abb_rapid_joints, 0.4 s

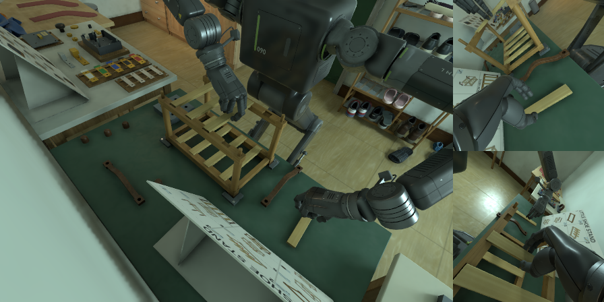R joints 128 22 -120 124 111 -24 -2, 307 42 205, 1 0 -100, 1 100 0, 22, tips 15 27 124, 24 63 125, 6 64 125, -10 43 56, -22 42 51. L joints 36 91 -57 109 123 -56 -86, 307 372 51, 0 0 -100, -10 100 0, 36, tips 15 -21 124, 24 -72 126, 6 -72 125, -10 -40 66, -21 -39 60. Torso joints 259. Base. Camera 712 376 635, -51 -42 -75, -69 72 7
T_ROB_R: MoveAbsJ [128.0,22.3,-120.3,124.2,110.7,-23.9,-2.0], vmax, fine, tool0;
T_ROB_R: g_MoveTo 21.8;
T_ROB_R: Set_thumb [14.8,26.7,124.5];
T_ROB_R: Set_index [24.0,63.1,125.5];
T_ROB_R: Set_middle [6.2,63.8,125.4];
T_ROB_R: Set_ring [-10.0,42.7,56.0];
T_ROB_R: Set_little [-21.8,42.0,50.8];
T_ROB_L: MoveAbsJ [36.0,90.8,-57.3,108.7,123.3,-55.7,-85.6], vmax, fine, tool0;
T_ROB_L: g_MoveTo 36.1;
T_ROB_L: Set_thumb [14.5,-21.1,124.2];
T_ROB_L: Set_index [23.5,-72.3,125.8];
T_ROB_L: Set_middle [6.5,-72.1,125.2];
T_ROB_L: Set_ring [-9.6,-39.9,65.8];
T_ROB_L: Set_little [-21.5,-39.2,59.7];
Set_torso [259.1];
Set_base [0.0,0.0,0.0];

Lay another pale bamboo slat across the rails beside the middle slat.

T_ROB_R: MoveAbsJ [128.0,22.3,-120.4,124.4,110.5,-23.8,-1.8], vmax, fine, tool0;
T_ROB_R: g_MoveTo 22.5;
T_ROB_R: Set_thumb [14.9,25.6,124.5];
T_ROB_R: Set_index [23.9,64.2,125.5];
T_ROB_R: Set_middle [6.3,64.9,125.4];
T_ROB_R: Set_ring [-10.0,42.9,55.6];
T_ROB_R: Set_little [-21.3,41.7,50.8];
T_ROB_L: MoveAbsJ [34.8,89.1,-58.1,107.6,121.6,-54.3,-85.9], vmax, fine, tool0;
T_ROB_L: g_MoveTo 36.5;
T_ROB_L: Set_thumb [14.6,-21.2,124.2];
T_ROB_L: Set_index [23.5,-72.4,125.7];
T_ROB_L: Set_middle [6.5,-72.2,125.2];
T_ROB_L: Set_ring [-9.7,-39.9,65.1];
T_ROB_L: Set_little [-21.3,-39.2,59.7];
Set_base [0.1,0.0,0.0];
